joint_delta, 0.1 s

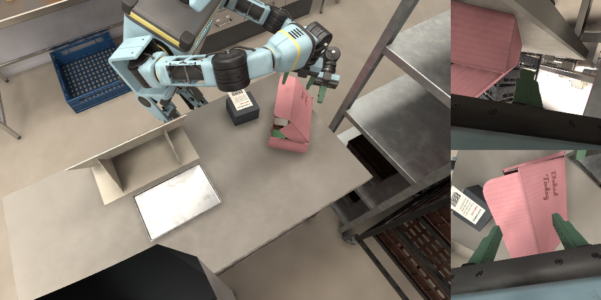R joints 137 7 -110 70 120 -86 -42, 540 -22 243, -9 -1 -100, 98 15 -9, 82. L joints 86 20 -63 43 -47 65 -92, 658 79 79, 8 -94 -34, 100 9 0, 0. Torso joints 424. Base. Camera 570 -764 1010, -20 43 -88, 93 38 -2

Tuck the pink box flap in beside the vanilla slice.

R490473508464505483492500 L500447497456491480488500 B500500500
